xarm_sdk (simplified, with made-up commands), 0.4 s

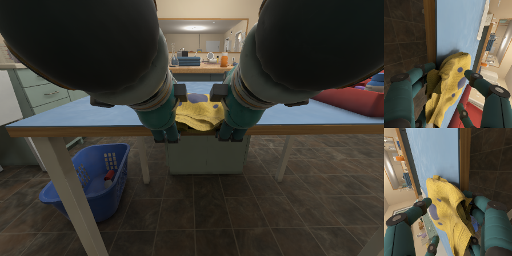R 493 -67 27, 86 4 -51, -51 2 -86, 56, tips 0 -40 145, 12 34 147, -12 32 146. L 487 43 28, 86 -5 -50, 50 2 86, 58, tips 0 40 145, 12 -32 146, -12 -37 147. Base. Head 0 24. Camera 186 0 129, 91 0 -41, 0 -100 0
right.set_servo_cartesian([492.8, -67.1, 27.2, -120.5, 2.0, -88.7])
right.set_gripper_position(378)
right.move_thumb(0.0, -40.3, 145.4)
right.move_index(11.5, 34.0, 146.7)
right.move_middle(-11.5, 31.8, 146.5)
left.set_servo_cartesian([487.3, 42.6, 28.4, 120.2, 2.6, 88.1])
left.set_gripper_position(388)
left.move_thumb(0.0, 40.5, 145.3)
left.move_index(11.5, -31.9, 146.5)
left.move_middle(-11.5, -36.5, 146.8)
base.move(0.0, 0.0, 0.0)
head.move(0.0, 24.0)

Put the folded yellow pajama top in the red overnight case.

right.set_servo_cartesian([489.2, -67.1, 27.2, -120.5, 2.0, -88.8])
right.set_gripper_position(283)
right.move_thumb(0.0, -32.5, 145.4)
right.move_index(11.5, 26.3, 146.7)
right.move_middle(-11.5, 24.1, 146.5)
left.set_servo_cartesian([484.9, 42.6, 28.4, 120.2, 2.6, 88.1])
left.set_gripper_position(294)
left.move_thumb(0.0, 32.7, 145.3)
left.move_index(11.5, -24.3, 146.5)
left.move_middle(-11.5, -28.9, 146.8)
base.move(-0.1, 0.0, 0.0)
head.move(-0.1, 23.9)
